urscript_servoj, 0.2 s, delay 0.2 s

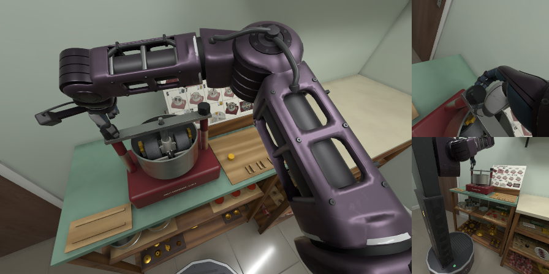R joints 113 -2 -96 89 80 -65 65, 464 199 1109, 1 0 -100, 84 54 1, 36, tips 5 15 104, 23 62 105, 5 64 105, -8 36 47, -18 35 43. Torso joints 673. Base. Head -8 46. Camera 131 -12 1395, 69 -10 -72, -14 -99 0
servoj([1.9803, -0.0325, -1.6816, 1.5554, 1.3964, -1.1325, 1.1346])
rq_move(143)
set_thumb([0.005, 0.015, 0.104])
set_index([0.023, 0.062, 0.105])
set_middle([0.005, 0.064, 0.105])
set_ring([-0.008, 0.036, 0.047])
set_little([-0.018, 0.035, 0.043])
set_torso([0.673])
set_base([0.000, 0.000, 0.0000])
set_head([-0.1381, 0.8026])

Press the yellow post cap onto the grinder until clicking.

servoj([1.9805, -0.0264, -1.6651, 1.5488, 1.4092, -1.1346, 1.0988])
rq_move(93)
set_thumb([0.011, 0.006, 0.105])
set_index([0.020, 0.071, 0.105])
set_middle([0.005, 0.070, 0.105])
set_ring([-0.008, 0.034, 0.053])
set_little([-0.018, 0.034, 0.047])
set_base([0.000, 0.000, 0.0001])
